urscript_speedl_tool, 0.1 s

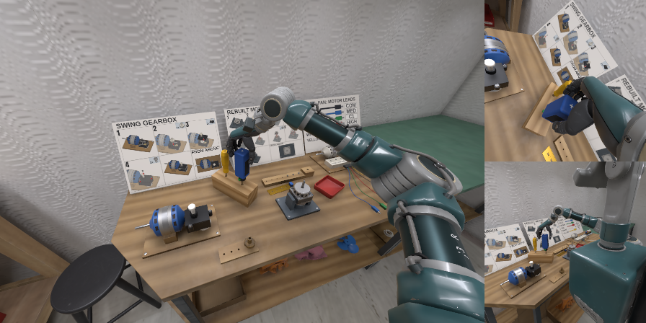R -4 318 462, 0 100 0, -81 0 59, 66, tips 15 7 124, 21 87 125, 4 88 125, -12 87 121, -28 89 109. Base. Head -9 36. Camera 1362, 0 59 81, 100 0 0

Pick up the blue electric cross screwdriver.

speedl(in_tool([0.002, -0.005, 0.050, 0.00, 0.00, 0.00]), a=5)
rq_move(94)
set_thumb([0.000, 0.000, 0.000])
set_index([0.000, 0.000, 0.000])
set_middle([0.000, -0.009, 0.000])
set_ring([0.000, -0.010, 0.000])
set_little([0.000, -0.018, -0.003])
set_base([0.000, 0.000, 0.00])
set_head([0.00, 0.00])
